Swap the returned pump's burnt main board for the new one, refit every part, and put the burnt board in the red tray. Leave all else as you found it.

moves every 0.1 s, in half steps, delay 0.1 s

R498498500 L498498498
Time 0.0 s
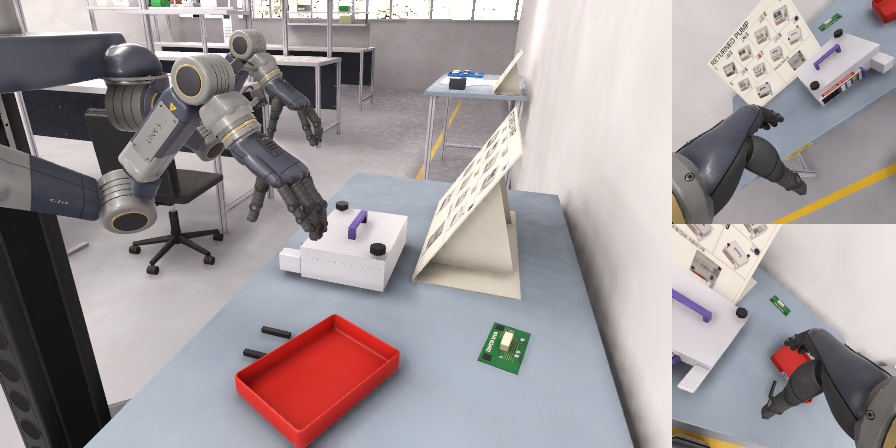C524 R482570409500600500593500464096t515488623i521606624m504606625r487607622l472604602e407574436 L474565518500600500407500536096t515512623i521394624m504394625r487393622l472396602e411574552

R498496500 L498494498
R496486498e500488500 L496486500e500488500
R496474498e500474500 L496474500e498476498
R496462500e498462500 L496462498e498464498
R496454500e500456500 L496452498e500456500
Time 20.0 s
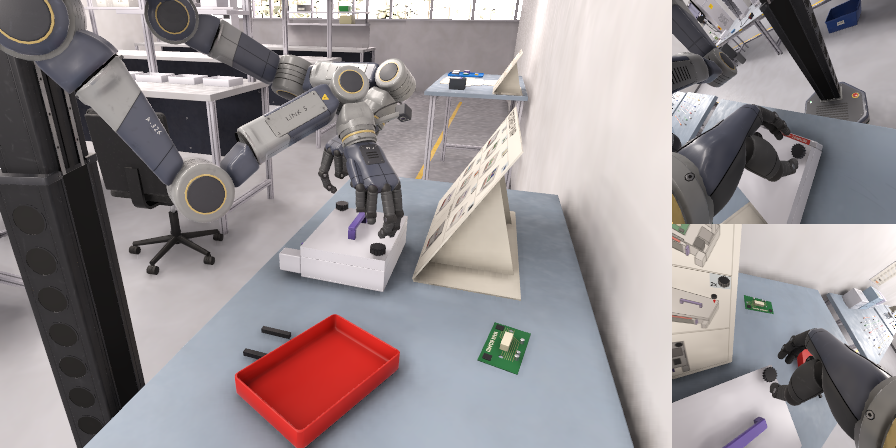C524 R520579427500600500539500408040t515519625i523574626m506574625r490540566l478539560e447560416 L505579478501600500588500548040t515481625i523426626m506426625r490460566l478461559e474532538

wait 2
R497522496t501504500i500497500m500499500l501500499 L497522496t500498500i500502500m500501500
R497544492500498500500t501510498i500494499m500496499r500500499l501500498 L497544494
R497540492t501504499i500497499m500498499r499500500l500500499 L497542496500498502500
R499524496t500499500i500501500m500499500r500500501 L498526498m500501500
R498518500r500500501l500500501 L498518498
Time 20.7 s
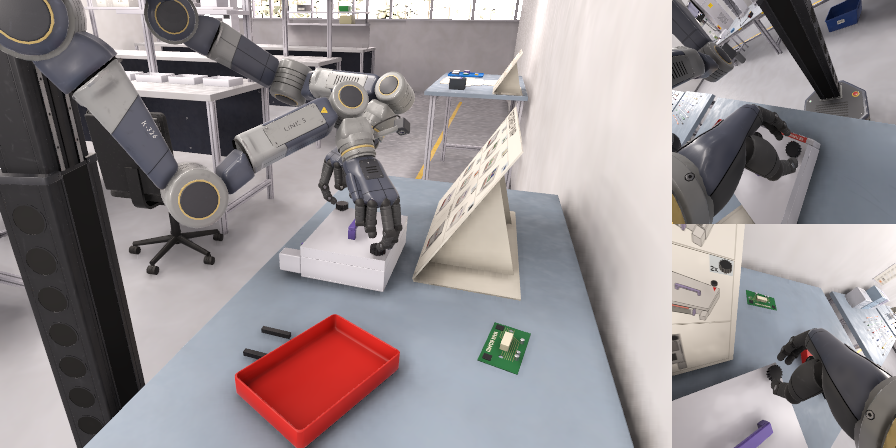C524 R520586426500600500539500408030t516526623i523570625m506571624r490540565l479539559e444562415 L505587477500600500587500549036t515479625i523428626m506427625r490460566l478461559e473535536

R496516501t500501501i500497500m500497501 L498516498t500495500i500506500m500504500
R498510500t500509500i500489500m500489500 L498510498t500489500m500511500
R498504498t500507499i500496499m500497499r500500499 L498504498t500492500i500507500
R498502498t500502500i500498500m500498500r500500499 Lt500495500i500506500m500505500
Rt500502500i500498500m500499500 Lt500495498i500503499m500501499
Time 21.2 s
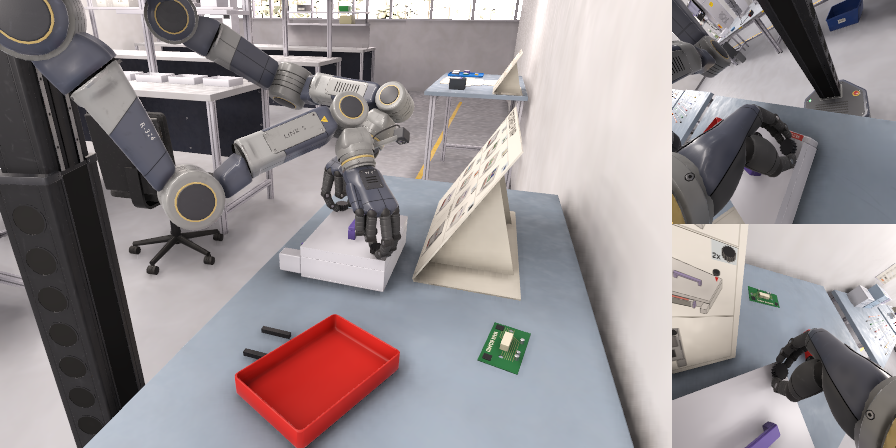C524 R520590426500600500539500408023t515528624i523565625m506566625r490540566l479539560e443563415 L505590477500600500587500549022t515472625i523435626m506436626r490460566l478461559e472536535

Rt501513497i499492499m500492499r500500498l500500498 Lt501484495i499507497m500505497r500500498l501499498
Rt502524492i499487496m500488495r500500497 L498500500t502475491i499511496m500510495r500500497
R498498498500492500500t503528489i498486495m500487494l501500497 L498498500500494500500t502480494i499509497m500508497l501499497
R500498498500454500500m500489495r500500497 L496498499500454500500i499510497m500508497r500500497e473516531
R500498498500412500500t503527490i498486496m499488496r500500497l501501498 L496498499502412498500r500500497l500500498
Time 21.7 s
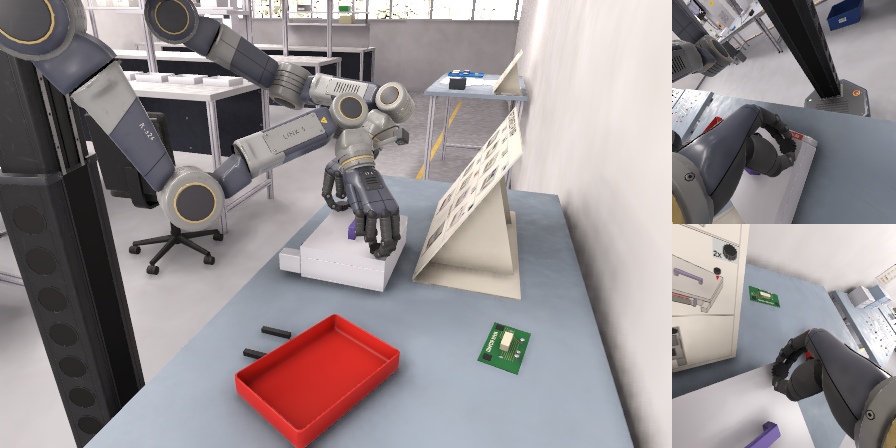C524 R520590426500600500545500411018t515530624i523563625m506563624r490540563l479539557e440564413 L505590477500600500584500554019t515470624i524436625m506436625r490460563l479460557e470538538

R498498498500392498500m499489496l501500498 L496500499500392498500l500500498
R498498498500388498500r500500497l500500498 L496500499500390500500t504478493i498510497m499510496r500500497l500500498e409558548
R498498498500390500500 L498500498500390500500t505476491i498511496m499511495l500499498
R498498498502392500500t501526490r500501497l500500498 L498500498500392500500t506473490i498513496m499512495r500499497l500499498
R498498498502392498500 L498500498500394500500l500499498
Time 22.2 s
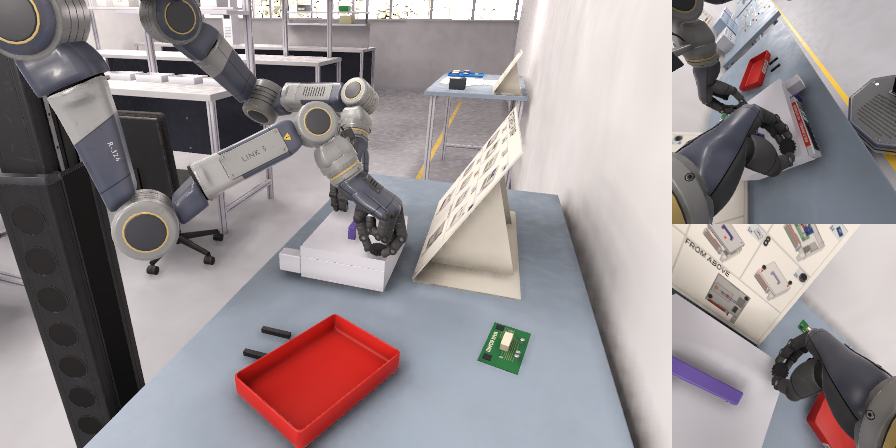C524 R520590426499600500599501488018t516530624i524563626m505562625r490540559l479540554e427571403 L505590477500600501500499600018t514470624i524437625m506437624r490460559l479460554e446553549

R498498498502392498500t501525491i498487495m500490496l500501498 L498500498500394500500r500499498l500499498
R500498498502390500500 L498500498500392500500
R500498498502388500500t501524491r499501499 L497500496500390498500
R498498498502388500500l500501499 L497500496502388498500i497514495r499499499e448548420
R498498500502388500500t501525491 L500500498502388500500
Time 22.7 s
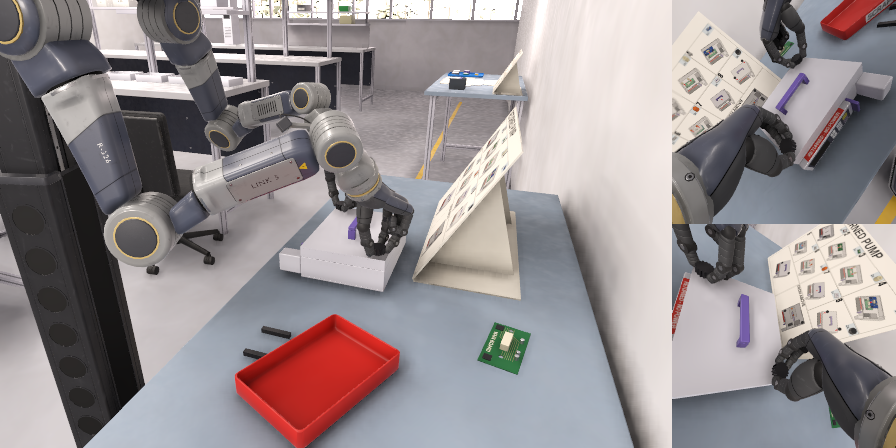C524 R520590426500600500562501578018t516530624i524563625m505562625r490541557l478541552e438566395 L504590477500600499415500553018t515470624i524437625m505437624r490459557l478458551e425568535

R500498500502388500500m500489495r500501499l500501499 L500500498502390500500
R498498500500390500500t501526490 L498500498502392500500e550500461
R498498500500392500500 L498500500502392500500r500499499
R498498500500392500500t501523492i497488496m500490496r500501500 L500500500502392500500t504475491i498512496m500510496
R498498498502426500500t500511497i499495498m500495498 L500498498502424500500t502488497i499505499m500504499
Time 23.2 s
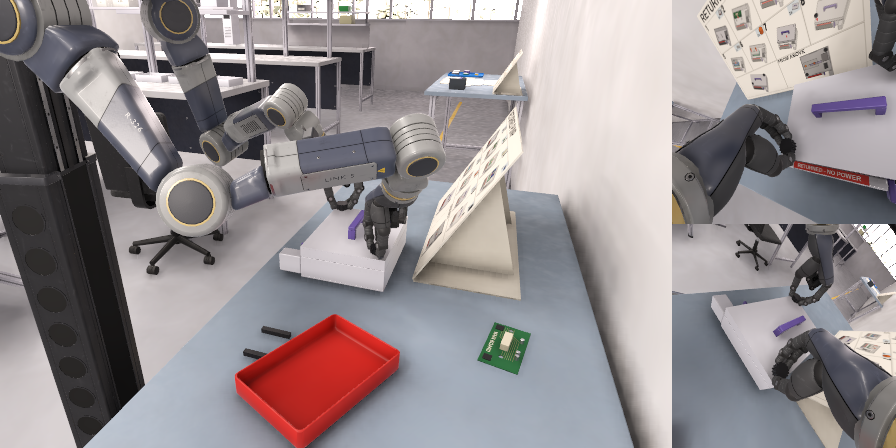C524 R520590426500600500464500593017t516530624i524563625m505562625r490542556l478542551e461548392 L504590477500600499411499455018t515470624i523437625m505438624r490458556l478458551e438568522

Rt500499500i500501500m500501500r500499500 L500498498502472500500t499500500i500499500m500499500r500501500
R498498500500528500500t500498500i501501500m500502500r500499500 L498498500502528500500t501502500i500498500m500498500e487502517
R498498500498576500500t500497500i500502500m500503500 L498500500502576502500t501502500i500497500m500497500
R498498500500602500500t500497500i500503500m500503500 L496502501500602502500t501503500i500496500m500496500e419516536
R496498501500608500500t500496500i499504500m500504500r500499502l500499501 L496500501500610500500
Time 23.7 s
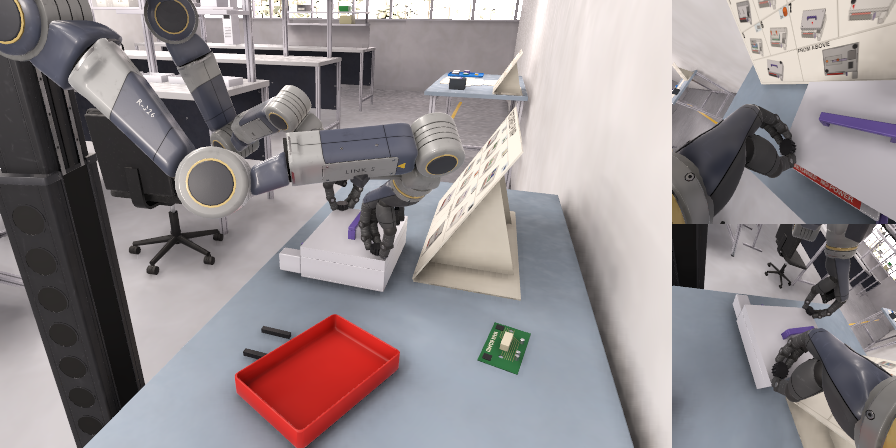C524 R520590426500600500478500597023t516527624i525565625m505565625r490542556l478542551e454555391 L505590477499600500405499467024t515473625i523434625m505435625r490459556l478458551e431570525

R496498501500610500500i499504500m501503500r500499506l501498505 L498498500500612498500t500503500r500500502l500501501e450500537
R498500500500612500500i499502500r500499505l500499504 L500498500500612498500m501499500r500501504
R500500500500612500500m501501500l500499503 L498500502500612500500i500499500m501499500r500499505l501502505
R500500502500610500500r500500502l501498503 L498502502500614500500r500501506l500501504
R498500502500610500500t499500500r500500502l501498503 L498502502498612500500l500501503
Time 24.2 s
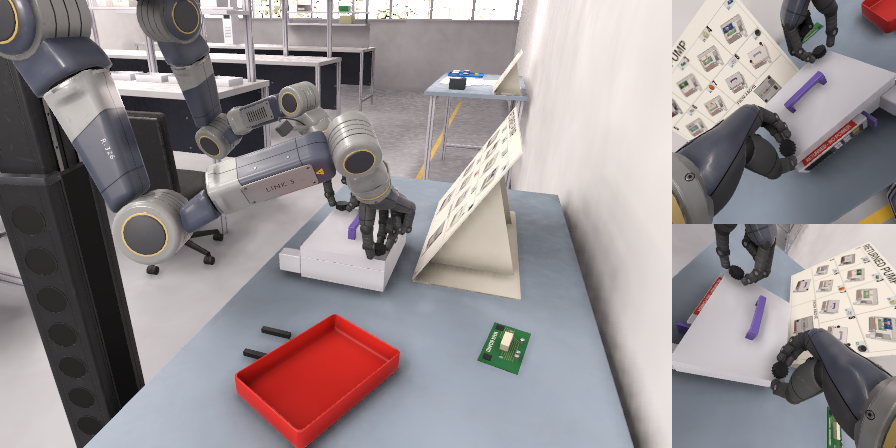C524 R520590426499600500573500568030t516524624i524569625m506569625r490541561l478540555e431569398 L504590477500600501424499565030t515476625i523431625m506432625r490459560l478460554e431564542

R498498500498608500500 L498500502498608500500r500501504l500500502
R498498500498606498500r500500502 L498496500498608500500m500499501
R498500502498606498500r500500502l500501501 L500496498498608500500r500500502l501500502
R498502502498606500500r500500502 L500496498498608500500
R500500500498608500500r500500502l500501501 L500498498500610500500l500500502e604436466
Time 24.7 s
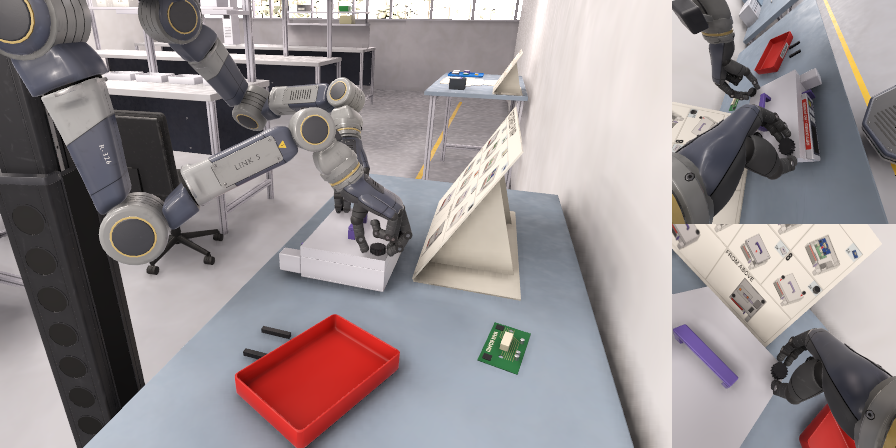C524 R520590426500600501597500475031t515524624i524569625m506569625r490540565l479539558e429570405 L504590477500600500515500599031t515476625i523431625m506430626r490460565l479461558e454548548

R498498500498612500500t500504500i500495500m500495500 L500498498500612500500t500494500i500505500m500506500
R498498500498612502500 L500496498500612500500
R496498501498586502500t500504500i500495500 L497496496500586500500t500494500m500506500
R496496501498542500500t501500500 L497498496500540500500t500498500i500502500m500501499
Rt501507498i500498499m500498499r500500499 L496498499500510500500t501490497i500505499m500505498r500500499
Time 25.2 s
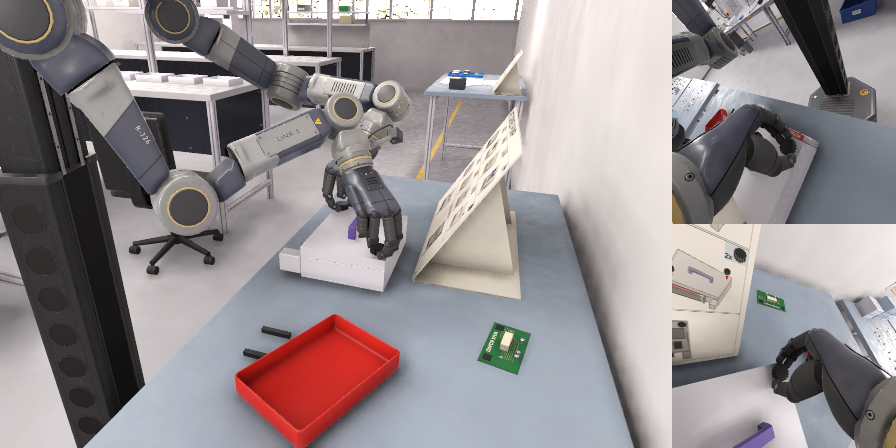C524 R520590426501600500541500409023t514526624i524564625m506564625r490540566l478539559e443563415 L505590477500600500587500550022t515472625i523434626m506436626r490460566l478460559e472536535

Rt502516496i499494498m500494498r500500497l501500498 L496498501t502479493i499510497m500509496r500500497l501500498
R498500500500476502500t503526491i498489496m500489495 L498498500502474500500t503471488i498513495m500513494e491504516
R500500498500432502500t503526491i498488496m499489495r500500497l501500497 L498500500502430500500t503473489r500500497l501499497
R498498498500398500500t503526491i498487496m499488495r500500497 L496498499500400500500t503473489i498513495m499514494r500500497
R498498498500388500500m499489496l501500498 L496498499500390500500l501500498e413554558
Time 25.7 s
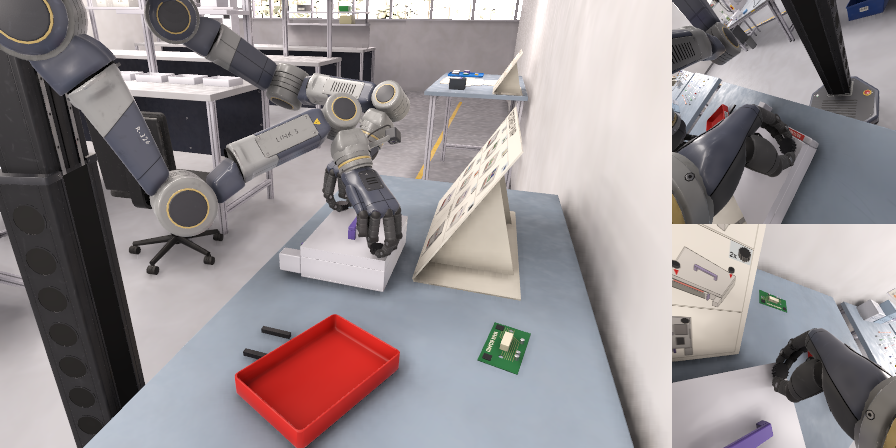C524 R520590426499600500567501426018t515529624i523562625m506562624r490540563l479539557e435567409 L505590477500600501567500575018t515469624i524436625m507437625r490460562l479460557e464542543

R498498498500388500500r500500497l500500498 L496498499500388500500i498513496m499513495r500500497l500500498
R498500498500390498500r500500497l500500498 L496498499500390500500l500500498
R498500498502392498500 L498500498500392498500
R498500498502392500500t500526490r500501497l500501498 L498500498500394498500t505473490r500499497l500499498e412552493
R498500498502392500500 L498500498500392500500
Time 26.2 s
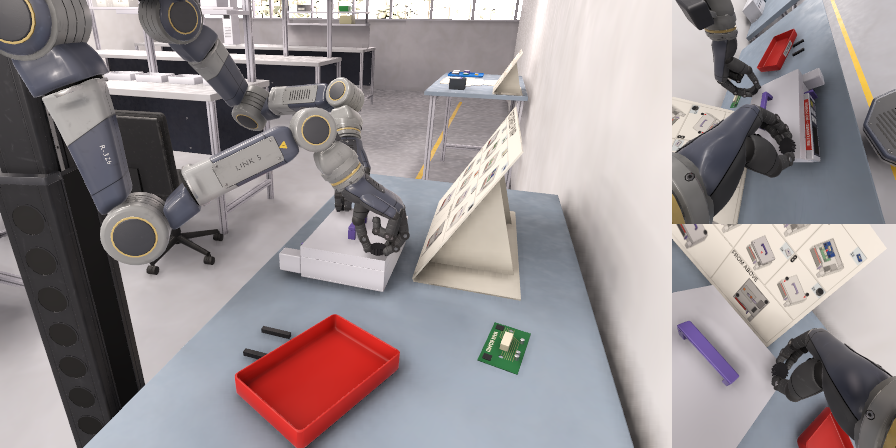C524 R520590426499600500598501518018t516530624i523563625m505562624r490540559l479539554e427570401 L504590477500600500471500596018t514469624i524437625m506437625r490460559l479460554e439557549

R498500498500390500500 L500500498500390500500
R498500498500386500500t500525491i499486495r499501499l500501499 L499500496502388500500r500499499l500499498
R498500498502386500500 L500498498502388500500
R500500498502388500500 L500498498502388498500
R500500498502390500500r500501499l500501499 L498500498502390498500t504472489r499499499e525512443
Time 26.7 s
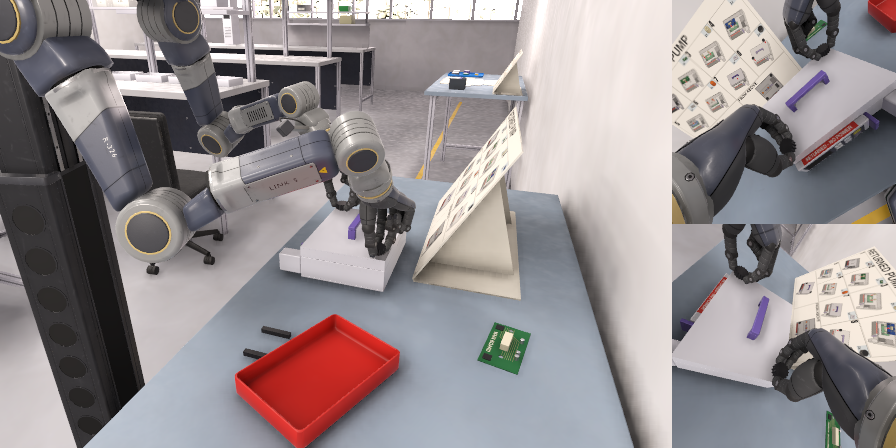C524 R520590426500600499535501594018t515530624i524563625m505562625r490542557l478541552e445562393 L504590477499600500403499525018t515470624i524437625m506438625r490459557l478458551e425570530

R498500500500390500500 L498500500502392500500
R498500500500388500500 L500500500502390500500
R498498498500402502500 L500498500502402500500e588478458
R498498498500444502500 L500498498502444498500
hold
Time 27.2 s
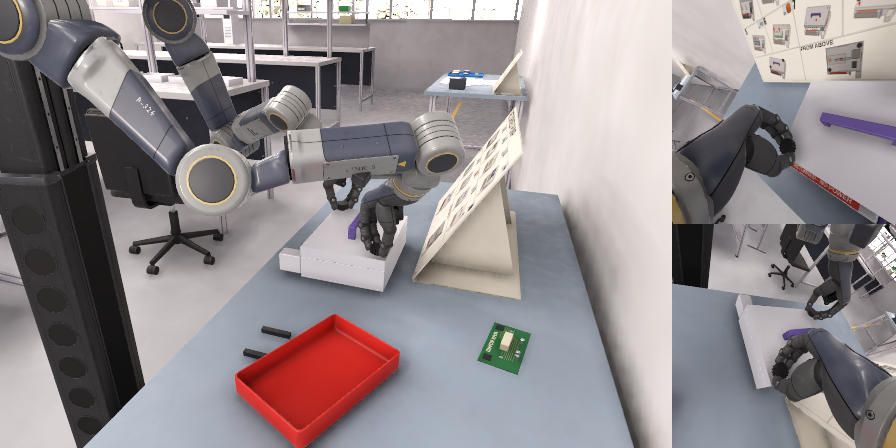C524 R520590426500600500445500584017t515530624i525563625m505562625r490542556l478542551e464544393 L504590477500600500423500437018t514470624i524437625m506437625r490458556l478458551e442567520

R498498500500496500500 L498498500500498500500
hold
R498498500500500500500
L500498500500500500500
Rt500522492i497488496m500489495r500501500 Lt505476491i498511496m500511496r500499500
R498498498500502500500t500510497i499495498m500495498 L498498500500502500500t502489497i499505498m500505498
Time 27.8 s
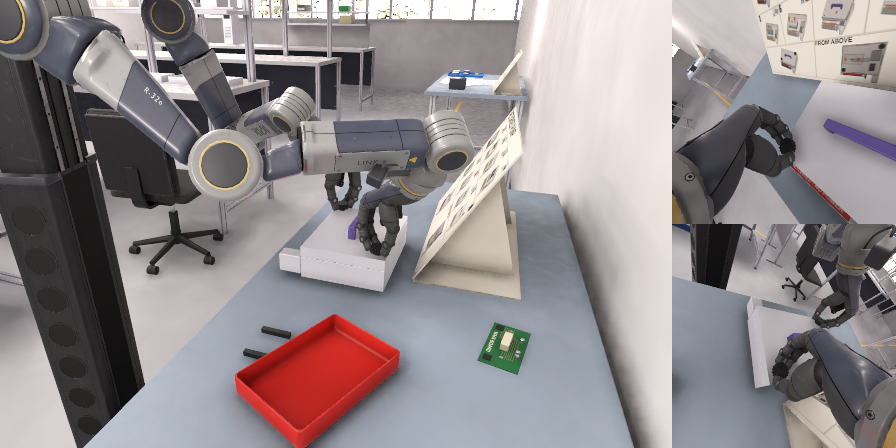C524 R520590426500600500443500582017t515530624i525562625m505562625r490542556l478542551e465544394 L504590477500600500425500434018t514470624i524437625m506437625r490458556l478458551e443567520

R498498500500506500500t500499500i500501500m500501500r500499500 L498498500500506500500t500501500i500499500m500499500r500501500
R498498500500536500500t500498500i501502500m500502500r500499500 L500498500500536500500t500502500i500498500m500498500r500501500
R498500500500574498500t500497500i500503500m500503500 L498500500500576500500t500503500i500497500m500497500e441516537
R496500499500600498500t500497500i500503500m500503500 L496500501500600500500t500503500i500496500m500496500
R496498501500610500500t500497500i500503500m500503500 L496498501500608500500t500503500m500496500r500501502l500501501e421512534
